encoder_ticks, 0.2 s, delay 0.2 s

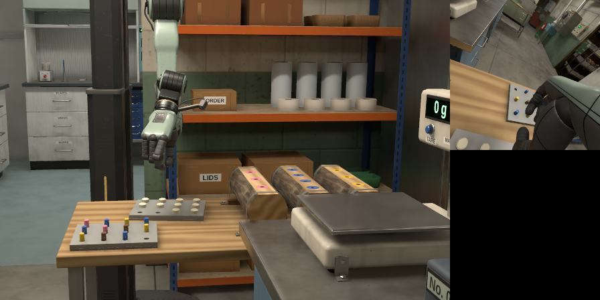R joints 81 6 117 -15 -88 20, 124 -510 949, 0 -1 -100, -27 -96 1, 14, tips 22 33 129, 23 80 130, 8 52 90, -13 48 80. Torso joints 705. Base. Camera 294 -2102 1302, 0 98 -18, 100 0 1
2973,2119,3382,1882,1043,2281,14,22,33,129,23,80,130,8,52,90,-13,48,80,705,0,0,2048

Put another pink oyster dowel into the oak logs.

3088,2182,3271,1887,1088,2285,14,22,33,129,23,80,130,7,52,89,-13,48,79,705,0,0,2048
